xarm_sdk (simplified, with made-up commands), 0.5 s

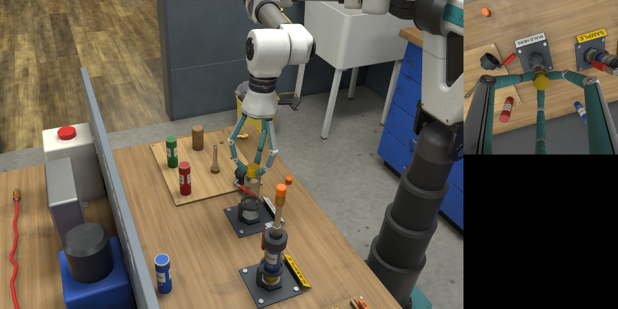R 468 -113 164, 8 9 -99, 71 70 12, 27, tips 0 -19 199, 17 10 199, -18 11 199. Base. Camera 842 607 804, -32 -73 -60, -92 38 2
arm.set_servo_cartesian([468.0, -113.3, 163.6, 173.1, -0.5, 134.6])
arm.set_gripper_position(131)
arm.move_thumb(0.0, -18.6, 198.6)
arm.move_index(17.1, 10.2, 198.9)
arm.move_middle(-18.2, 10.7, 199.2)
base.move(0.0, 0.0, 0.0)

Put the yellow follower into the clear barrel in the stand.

arm.set_servo_cartesian([467.5, -113.9, 154.1, 171.6, 1.1, 134.6])
arm.set_gripper_position(56)
arm.move_thumb(0.0, -11.1, 196.5)
arm.move_index(5.0, 4.1, 194.8)
arm.move_middle(-6.0, 3.8, 195.2)
